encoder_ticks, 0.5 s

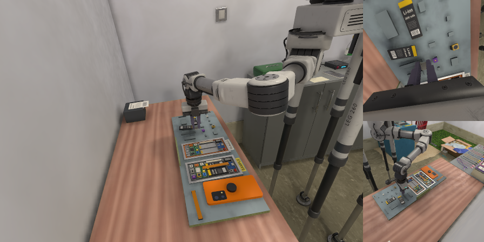R joints -47 93 99 121 92 81 22, 643 -90 51, 0 0 -100, -100 10 0, 15. Torso joints 687. Base. Camera 750 642 544, -5 -85 -53, -99 12 -11
1508,3108,3171,3426,3090,2967,2299,15,687,0,0,2048

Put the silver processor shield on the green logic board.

1372,3106,3174,3366,3084,2966,2453,11,688,0,0,2048
